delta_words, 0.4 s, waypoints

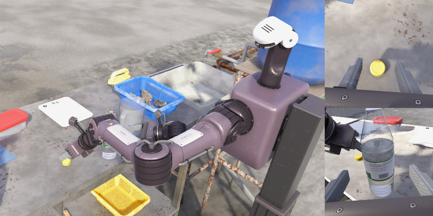R -52 767 1056, -96 26 6, 7 0 100, 100. L -257 820 983, -60 74 30, 45 0 89, 54. Camera 873, 6 51 86, 99 -12 0

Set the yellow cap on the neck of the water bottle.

R right 0 L left 7 down 33 away 3 tipaway 0 close 11
